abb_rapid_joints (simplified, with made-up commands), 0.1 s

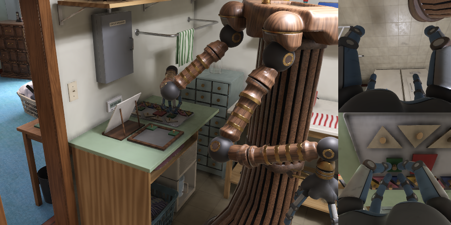R joints -4 49 103 109 -48 -93 -21, 308 -658 56, 0 1 -100, 3 -100 -1, 31, tips 0 -25 179, 25 0 179, 0 25 179, -25 0 179. L joints 10 38 103 129 -41 -113 -45, 80 622 137, 0 0 -100, 0 -100 0, 195, tips 0 110 179, 110 0 179, 0 -110 179, -110 0 179. Torso joints 565. Base. Camera 823 1430 959, -21 -89 -39, -97 23 1
T_ROB_R: MoveAbsJ [-3.8,49.4,103.2,109.4,-47.9,-93.4,-21.1], v10, fine, tool0;
T_ROB_R: g_MoveTo 30.5;
T_ROB_R: Set_thumb [0.0,-25.3,178.6];
T_ROB_R: Set_index [24.7,-0.3,179.0];
T_ROB_R: Set_middle [0.2,24.8,178.5];
T_ROB_R: Set_ring [-25.2,-0.1,179.1];
T_ROB_L: MoveAbsJ [10.0,37.9,103.1,129.5,-40.7,-113.4,-45.2], v10, fine, tool0;
T_ROB_L: g_MoveTo 195.4;
T_ROB_L: Set_thumb [0.0,109.7,178.9];
T_ROB_L: Set_index [109.8,0.0,178.8];
T_ROB_L: Set_middle [0.0,-109.8,178.8];
T_ROB_L: Set_ring [-109.8,0.0,178.8];
Set_torso [564.9];
Set_base [0.0,0.0,0.0];

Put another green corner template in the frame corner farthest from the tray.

T_ROB_R: MoveAbsJ [-4.1,49.3,103.5,109.4,-47.5,-92.9,-21.0], v20, fine, tool0;
T_ROB_R: g_MoveTo 30.7;
T_ROB_R: Set_thumb [0.0,-25.6,179.1];
T_ROB_R: Set_index [24.8,-0.3,179.0];
T_ROB_R: Set_middle [0.2,24.9,178.5];
T_ROB_R: Set_ring [-25.3,-0.1,179.1];
T_ROB_L: MoveAbsJ [9.9,37.9,103.1,129.5,-40.7,-113.3,-45.2], v10, fine, tool0;
